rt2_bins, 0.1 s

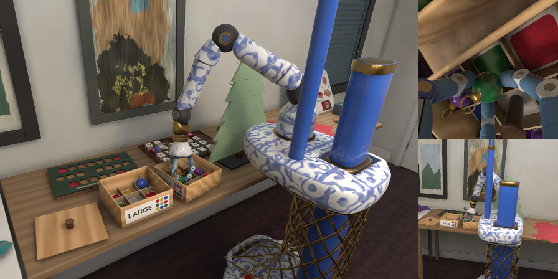R 294 375 52, -24 18 -95, 51 -81 -29, 33, tips 0 -25 146, 21 12 146, -21 12 146. Base. Camera -538 944 707, 69 -59 -43, -63 -78 6

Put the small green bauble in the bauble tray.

0 128 128 127 128 128 128 222 128 126 129 130 130 129 126 130 129 128 128 128
